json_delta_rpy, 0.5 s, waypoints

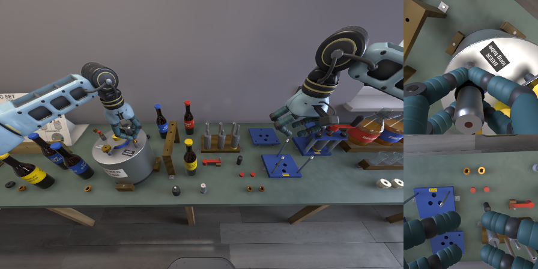R 436 -260 1071, 0 0 -100, 2 100 0, 16, tips 18 -16 109, 19 17 109, -19 16 109, -19 -16 109. L 521 273 983, 1 -1 -100, -56 83 -1, 0, tips 19 4 130, 19 -9 130, -19 -9 130, -19 8 130. Base. Head 0 45. Camera 135 0 1369, 70 0 -71, 0 -100 0

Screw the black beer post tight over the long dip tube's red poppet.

{"right": {"position": {"x": 0.0, "y": -0.4, "z": -0.1}, "thumb": {"thumb_x": 0.0, "thumb_y": 0.1, "thumb_z": 0.3}, "index": {"index_x": 0.0, "index_y": -0.1, "index_z": 0.2}, "middle": {"middle_x": 0.0, "middle_y": 0.1, "middle_z": -0.1}, "ring": {"ring_x": 0.0, "ring_y": 0.4, "ring_z": -0.7}}, "left": {"position": {"x": -0.9, "y": -0.8, "z": -13.7}, "rotation": {"roll": 0.0, "pitch": 0.4, "yaw": -0.5}, "thumb": {"thumb_x": -1.0, "thumb_y": -9.7, "thumb_z": -4.9}, "index": {"index_x": 0.0, "index_y": 15.9, "index_z": -8.0}, "middle": {"middle_x": 0.0, "middle_y": 16.4, "middle_z": -8.0}, "ring": {"ring_x": 0.0, "ring_y": -16.9, "ring_z": -8.9}}, "base": {"forward": -0.2, "left": -0.6, "turn_left": 0.0}}
